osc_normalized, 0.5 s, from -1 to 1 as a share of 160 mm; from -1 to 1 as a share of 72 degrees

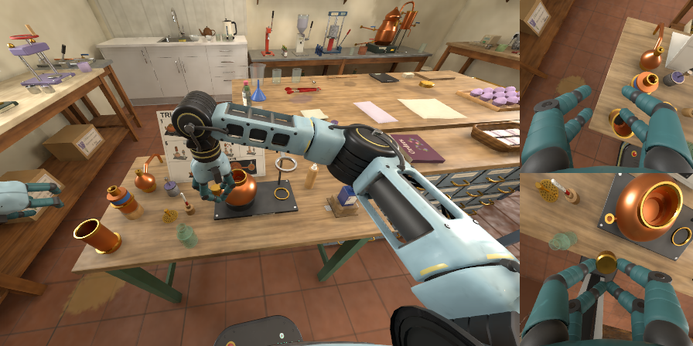R 435 47 212, 0 0 -100, 34 -94 0, 23, tips 19 -19 131, 19 20 131, -19 6 130, -19 -6 130. L 477 481 219, 55 15 -82, 26 -97 0, 40, tips 19 28 131, 19 -28 131, -19 -28 131, -19 28 131. Base. Head -10 45. Camera 133 -14 581, 69 -12 -71, -17 -98 0

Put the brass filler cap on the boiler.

[0.000, -0.002, 0.000, 0.000, 0.000, 0.000, 0.86, 0.000, 0.000, 0.000, 0.000, 0.000, 0.000, 0.000, 0.000, 0.000, 0.000, 0.000, 0.000, 0.000, -0.002, 0.001, 0.000, 0.000, 0.000, 0.29, 0.000, 0.000, 0.000, 0.000, 0.000, 0.000, 0.000, 0.000, 0.000, 0.000, 0.000, 0.000, 0.005, -0.229, 0.017, 0.000, 0.000]
